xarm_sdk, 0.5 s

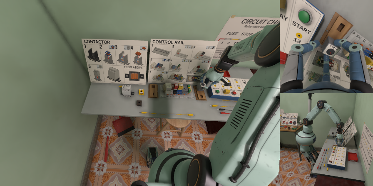R 480 -219 65, -1 0 -100, 1 100 0, 44, tips 0 -29 147, 27 15 147, -26 15 147. Base. Camera 39 213 673, 51 2 -86, 4 -100 0
arm.set_servo_cartesian([479.6, -219.4, 65.0, -179.8, -0.5, 179.7])
arm.set_gripper_position(266)
arm.move_thumb(0.0, -28.8, 146.9)
arm.move_index(27.4, 15.2, 146.8)
arm.move_middle(-26.4, 15.1, 147.0)
base.move(0.0, 0.0, 0.0)

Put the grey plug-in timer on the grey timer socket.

arm.set_servo_cartesian([479.5, -219.4, 64.1, -179.8, -0.5, 179.7])
arm.set_gripper_position(148)
arm.move_thumb(0.0, -24.2, 145.6)
arm.move_index(21.2, 12.1, 144.7)
arm.move_middle(-20.3, 11.7, 144.9)
